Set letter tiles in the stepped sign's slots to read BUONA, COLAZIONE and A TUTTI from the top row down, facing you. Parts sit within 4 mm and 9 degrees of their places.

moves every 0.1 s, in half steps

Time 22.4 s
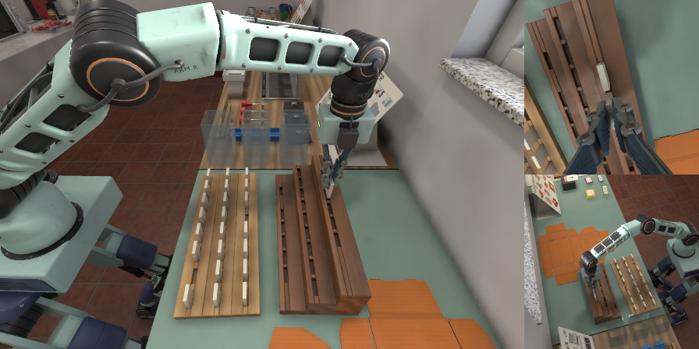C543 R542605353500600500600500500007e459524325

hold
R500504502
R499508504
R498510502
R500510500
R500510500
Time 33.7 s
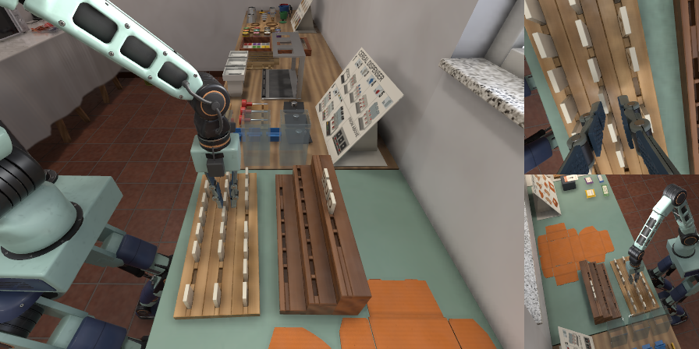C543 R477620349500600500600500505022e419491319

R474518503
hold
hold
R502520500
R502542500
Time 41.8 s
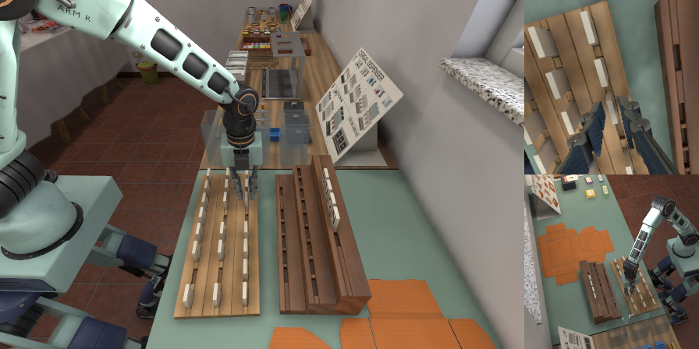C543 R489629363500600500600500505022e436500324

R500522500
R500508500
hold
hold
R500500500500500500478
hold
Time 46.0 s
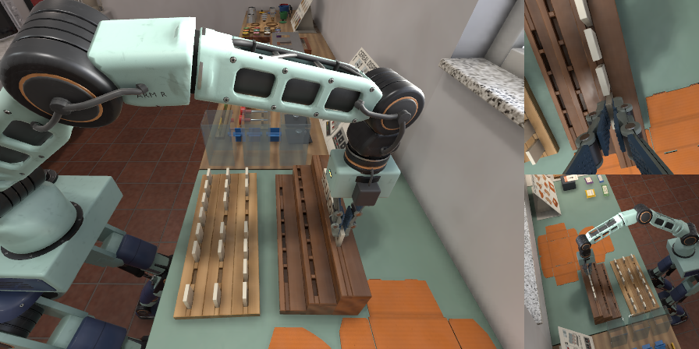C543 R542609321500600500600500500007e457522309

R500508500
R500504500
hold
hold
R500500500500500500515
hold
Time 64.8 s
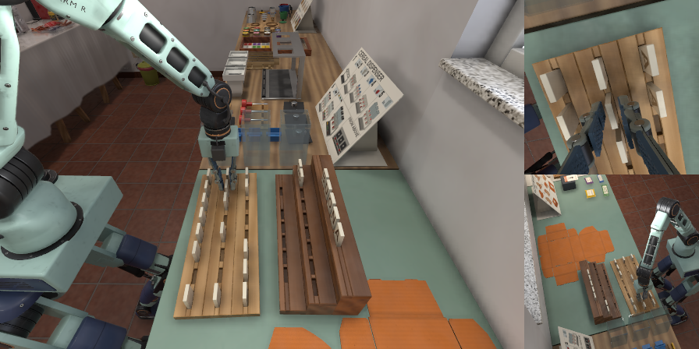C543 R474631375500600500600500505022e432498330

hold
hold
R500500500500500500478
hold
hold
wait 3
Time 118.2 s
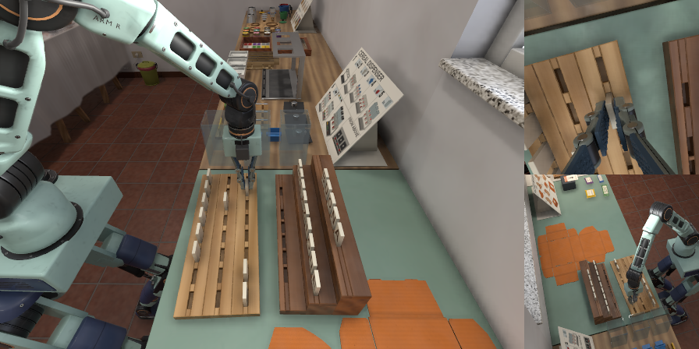C543 R488631376500600500600500505007e440504330

hold
hold
hold
R500490500
R500472500
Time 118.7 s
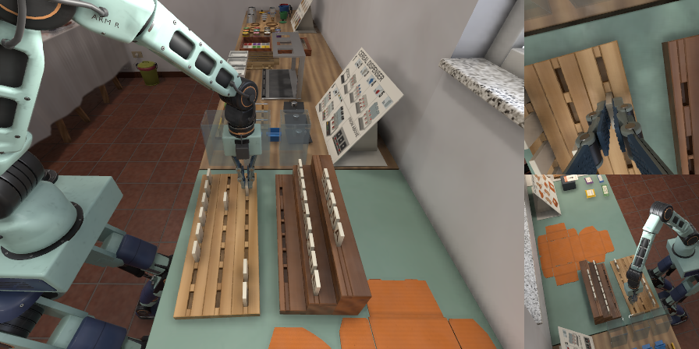C543 R488629376500600500600500505007e440503329

R510450498
R528436496
R552440495498502502500
R577462496498506502500
R589492496500506500500
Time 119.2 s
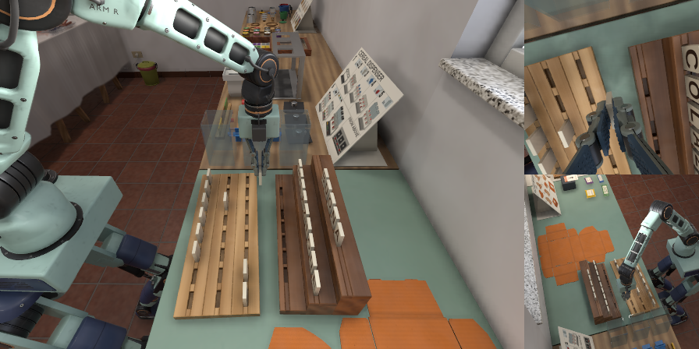C543 R502616375499600500600501502007e440503328

R585522495500504498500
R565538497500504498500
R543540501
R523528501
R508512500
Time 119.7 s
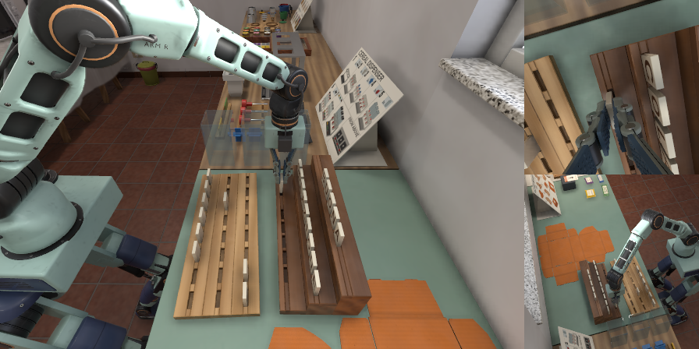C543 R514624375499600500600501500007e451514330

hold
hold
R500504500
R500506500
R500510498
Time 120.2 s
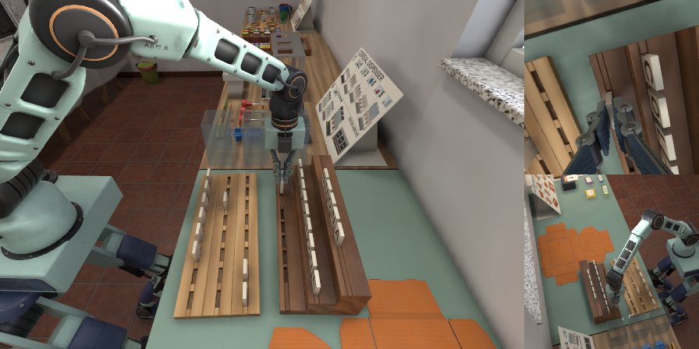C543 R515625375500600500600500500007e451514330

R500510498
R500512500
R500512500
R500512500
R500512500
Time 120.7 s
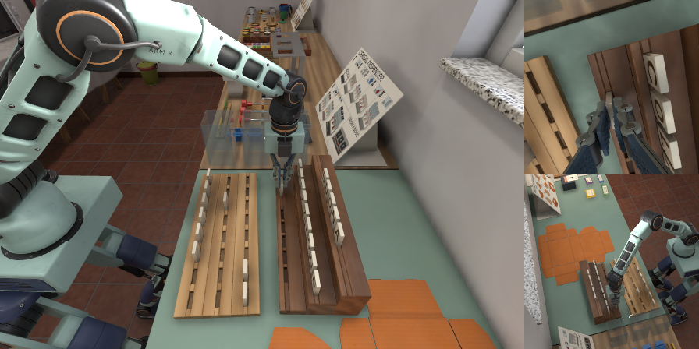C543 R514628375500600500600500500007e452515330

R500510500
R500508500
hold
hold
R500500500500500500515
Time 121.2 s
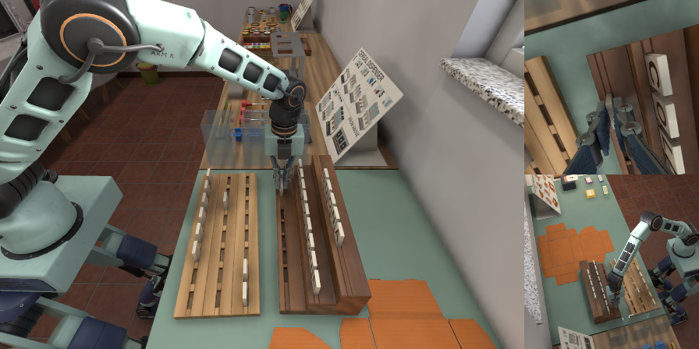C543 R514629375500600500600500500007e452516330

hold
hold
hold
hold
R500488500
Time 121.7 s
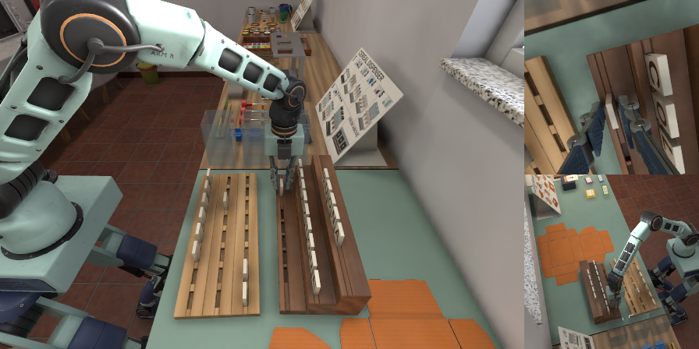C543 R514629375500600500600500500022e452516330

R500470500
R493448497
R481432496
R457432491
R432448486500498500500e442446475
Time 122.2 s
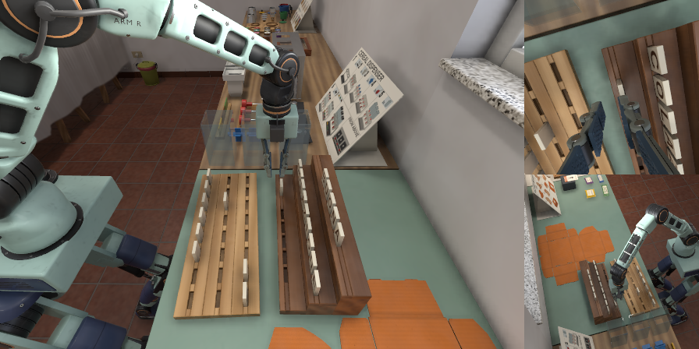C543 R508614373501600500600499500022e445507328

R414472479
R405490477500498502500
R404502479500496502500
R406510479
R406518479498498502500
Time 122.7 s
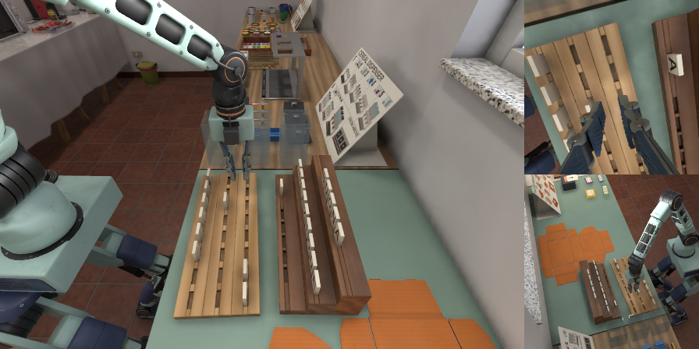C543 R485613368501600500600499503022e426494323

R403522477498498502500
R410524478
R416526481500498502500
R436526485
R455524489500498502500
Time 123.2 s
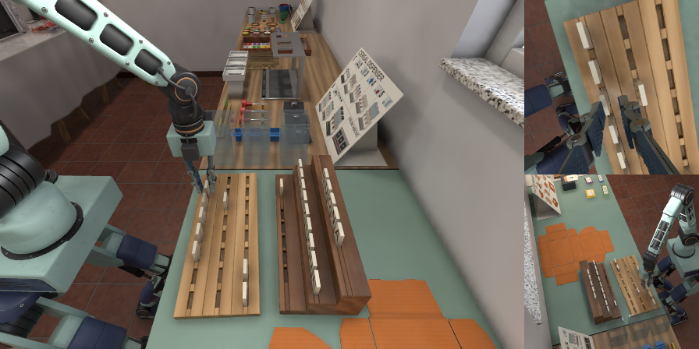C543 R462619362501600500600499504022e412488324

R476516495
hold
hold
R500504500
R500522500
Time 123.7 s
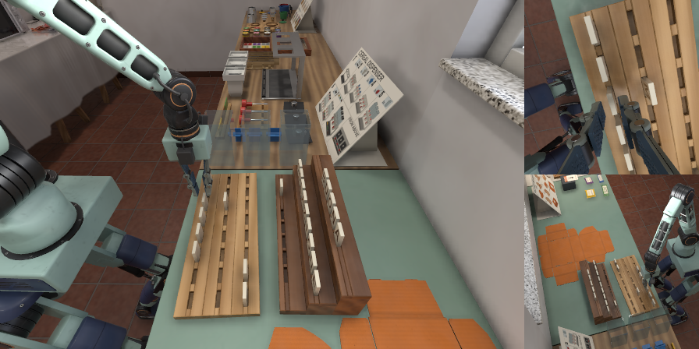C543 R459622362500600500600500505022e411488324

R500542502
R500544502
R500536500
R500518500
R500506500
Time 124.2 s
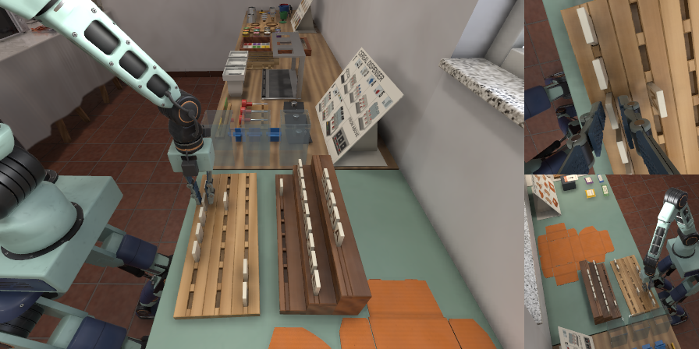C543 R459631362500600500600500505022e420491325

hold
hold
R500500500498500500478
hold
R500500500500500500500
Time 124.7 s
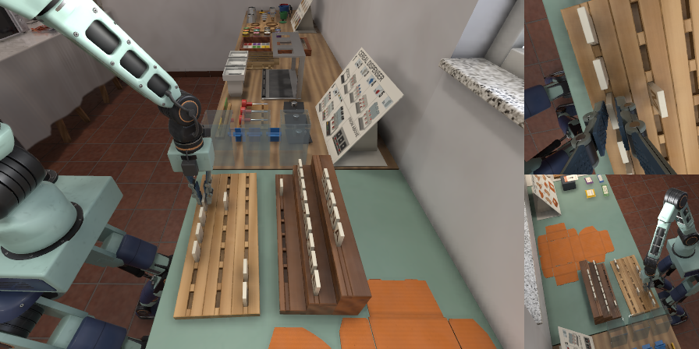C543 R459631362500600499600500505014e420491325

hold
hold
hold
R500496500
R500480500
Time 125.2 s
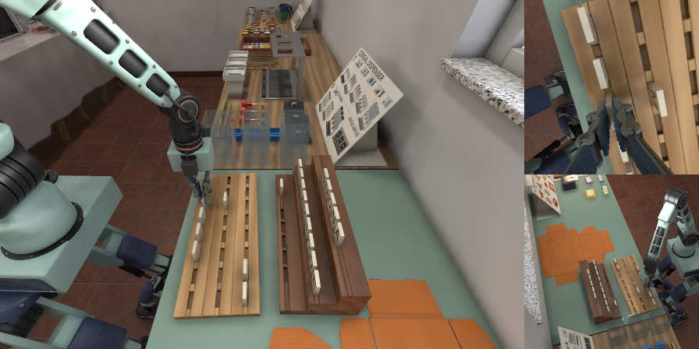C543 R459630362500600500600500505006e420491325

R504462499
R516444497
R534434495
R559444490500502502500
R580460483500504502500
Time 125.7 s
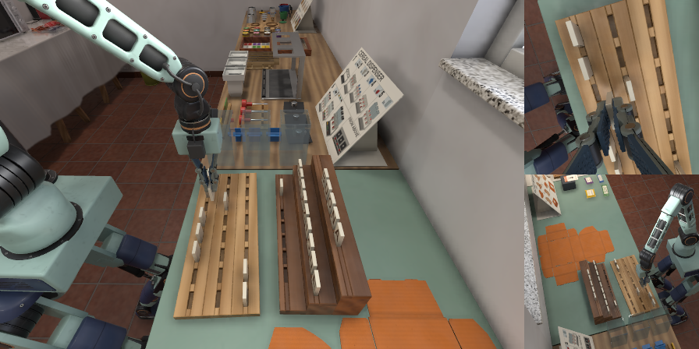C543 R468616360500600500600500504006e413488323

R596476482500504500500
R600486481500504498500
R601498483
R599506484500504498500
R597514484
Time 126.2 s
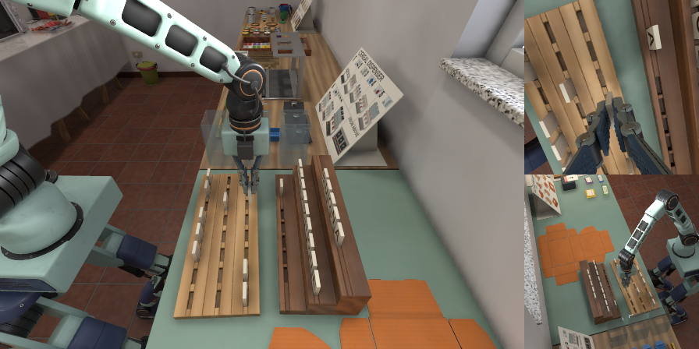C543 R495614355499600500600501500006e429496319

R595522484500504498500
R585532488500504498500
R574540493
R551538498
R531532500500502498500
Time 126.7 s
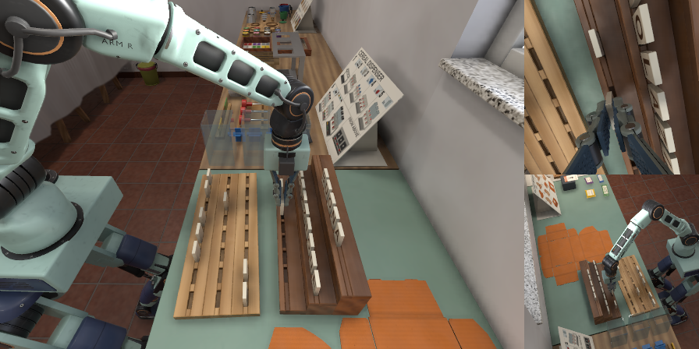C543 R514622353499600500600501499006e446508319

R513518501
R504506499
hold
hold
hold
R496502501
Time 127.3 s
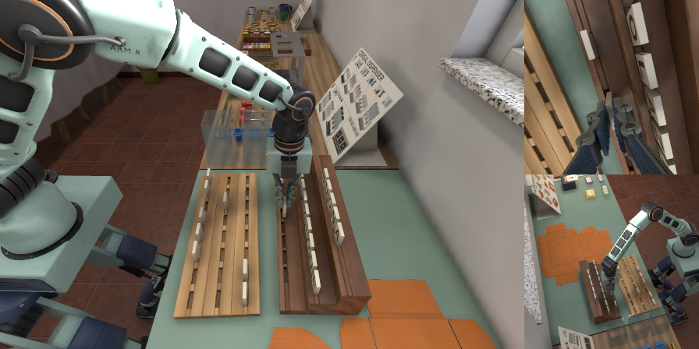C543 R516625353500600500600500498006e448510319

R492506502
R494508501
R498510500
R498512500
R498512500
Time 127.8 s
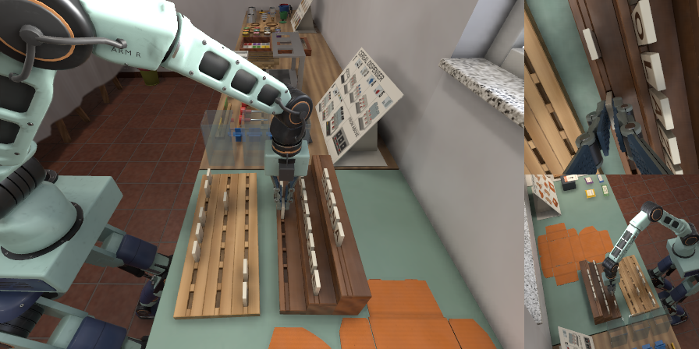C543 R514627353500600500600500498006e448510319

R500512500
R500512500
R500510500
hold
hold
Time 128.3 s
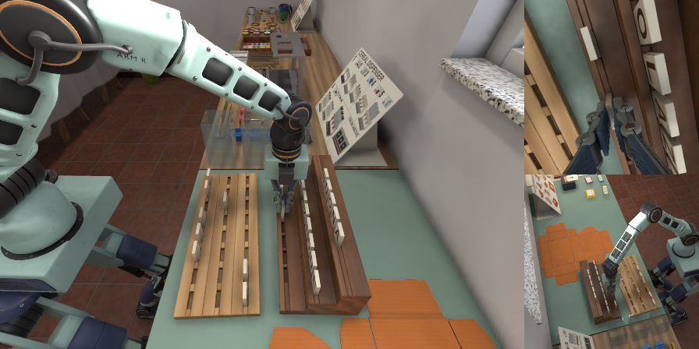C543 R514630353500600500600500498006e449511319

hold
R500500500500500500515
hold
hold
hold
hold
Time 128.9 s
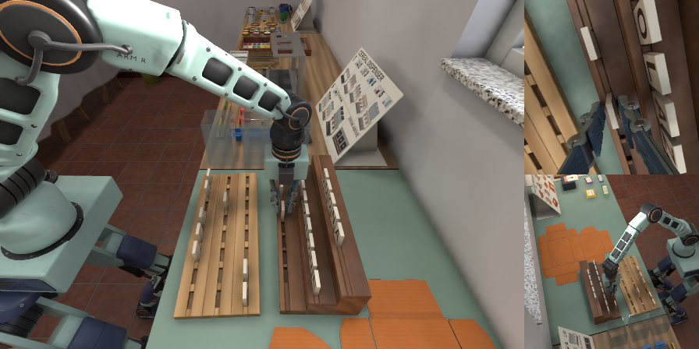C543 R514630353500600500600500498022e449511319

hold
R500492500
R498474500
R493454497
R481434490
R463430479500498500500
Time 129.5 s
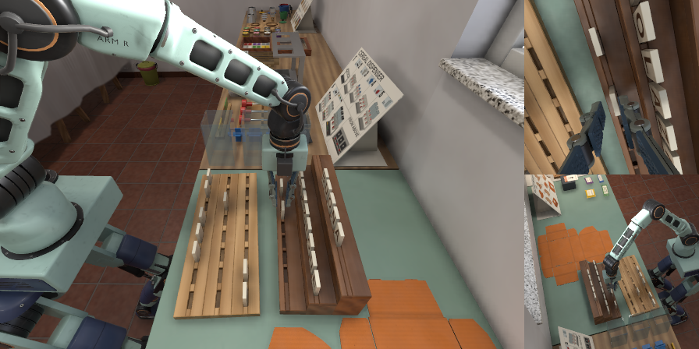C543 R513620352500600500600500498022e444506318

R440444466500496500500
R421468455e425450473
R412486449500498502500e424454477
R409500447500496502500
R410510449500496502500
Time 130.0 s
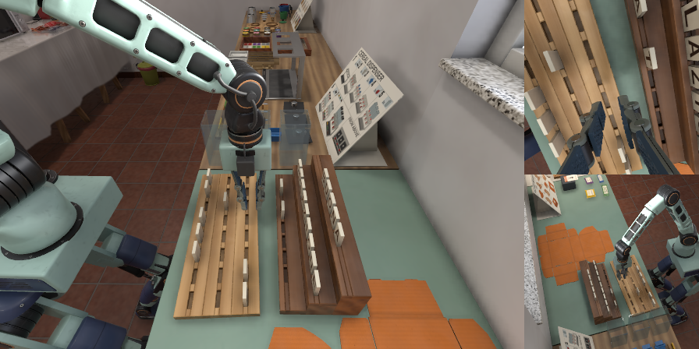C543 R492612340501600500600499501022e423493314

R410516449500496502500
R410520449
R414522450498496502500
R421524453
R430526459500498502500
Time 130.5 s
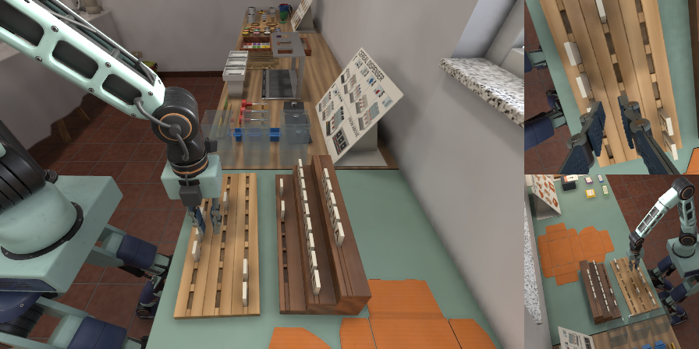C543 R468618327501600500600499504022e406486315

R451524471
R470520484498498500500
R487510495
hold
hold
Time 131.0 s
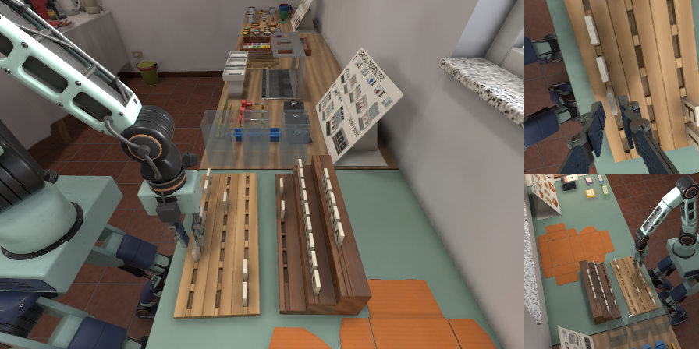C543 R461622323501600500600499505022e402486316

R502500500
R500508500
R500528500500500502500
R500542502
R502540500
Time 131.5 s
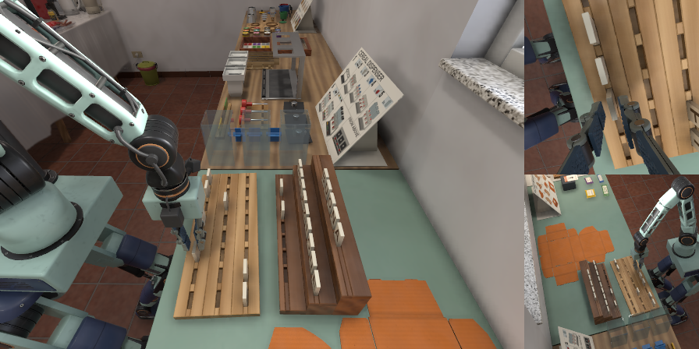C543 R461627323499600500600501505022e408487313

R500528500
R500514500
R500504500
hold
hold
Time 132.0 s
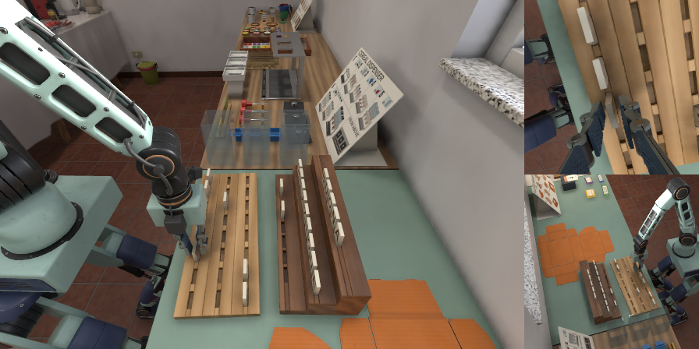C543 R461631323500600500600500505022e412489312

R500500500500500500478
hold
hold
hold
hold
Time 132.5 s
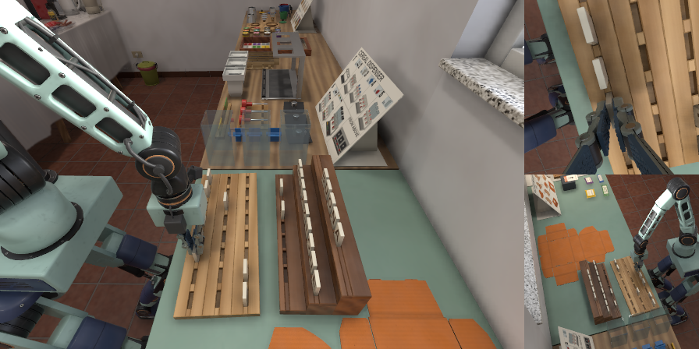C543 R461631323500600500600500505007e412489312

hold
R500492500
R500472500
R511454506
R539450519500502500500
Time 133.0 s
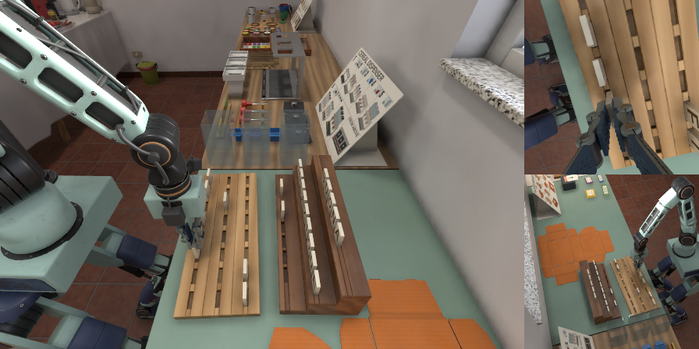C543 R463624324500600500600500505007e407487314

R566454531
R586466539
R595476544
R601484544502502498500
R603490542
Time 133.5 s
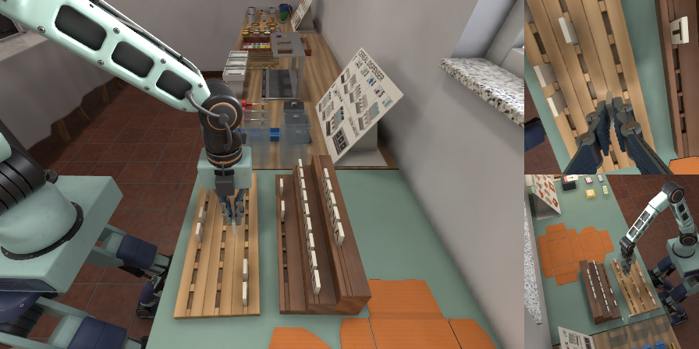C543 R484616334499600500600501504007e419491312

R602498540
R601510536500502498500
R594524527
R577534519
R555538509
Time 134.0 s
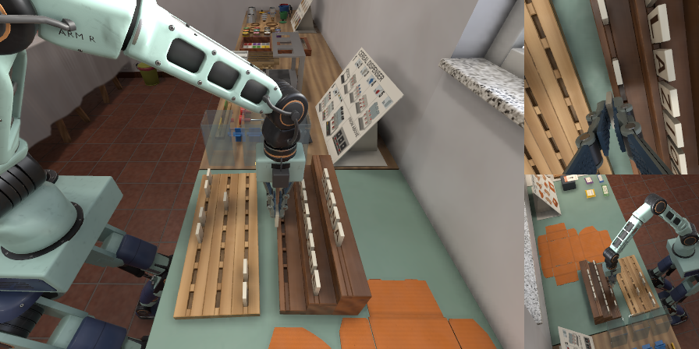C543 R511621342499600500600501502007e441505313

R531530502
R513516501
hold
hold
hold
R500502498
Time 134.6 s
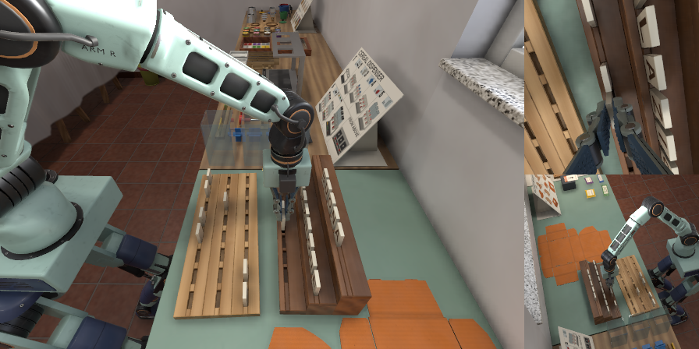C543 R514625343500600500600500503007e445508314

R502504498
R504508497
R502510500
R500512500
R500512500
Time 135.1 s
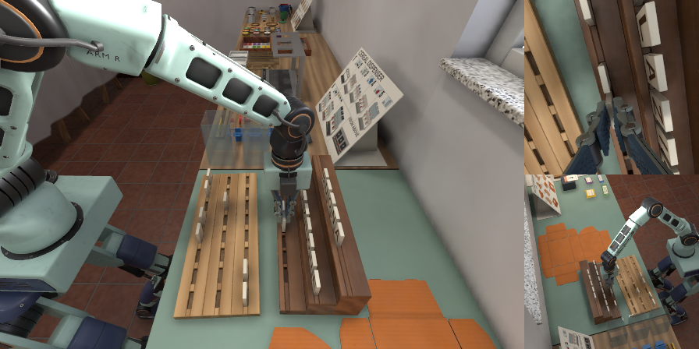C543 R514627342500600500600500503007e446509314

R500512500
R500512500
R500510500
R500506500
hold
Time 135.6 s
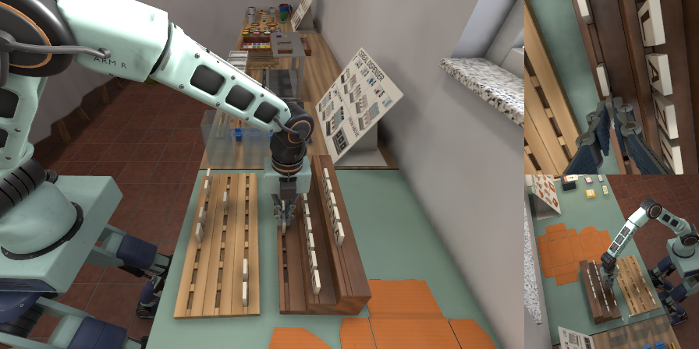C543 R514629342500600500600500503007e447510314

hold
R500500500500500500515
hold
hold
hold
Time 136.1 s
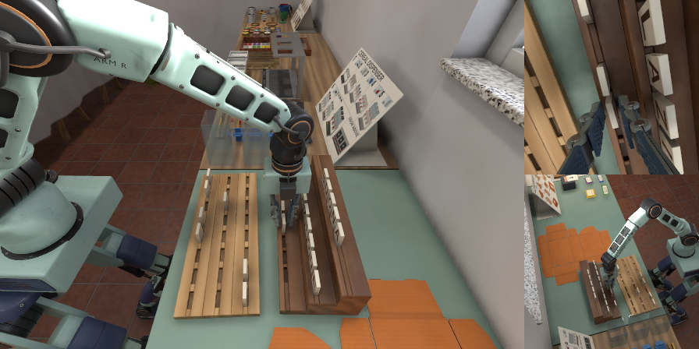C543 R514629342500600500600500503022e447510314

R500496500
R498478500
R496458501
R486436501
R470428502
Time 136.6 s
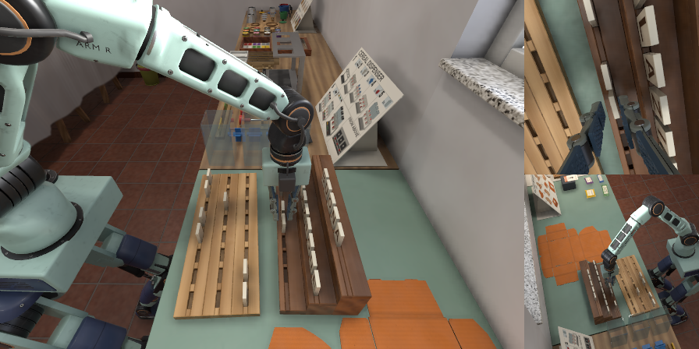C543 R513621342501600500600499502022e443506314

R442432508
R422452510
R408472511500500502500
R402490512
R402504512500498502500
